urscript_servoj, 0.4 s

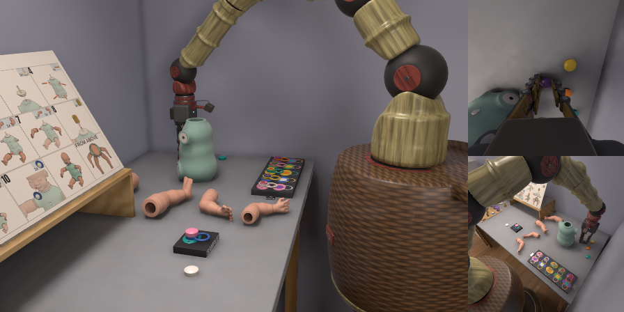R joints 38 37 27 70 0 46 -25, 566 -423 23, -1 1 -100, -24 -97 -1, 25. Torso joints 245. Base. Camera 460 936 437, -3 -96 -29, -100 4 -1
servoj([0.6706, 0.6481, 0.4789, 1.2163, 0.0068, 0.8034, -0.4366])
rq_move(207)
set_torso([0.245])
set_base([0.000, 0.000, 0.0000])

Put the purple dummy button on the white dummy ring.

servoj([0.6750, 0.5694, 0.4565, 1.2499, 0.0065, 0.8697, -0.4404])
rq_move(227)
set_base([0.000, 0.000, -0.0001])
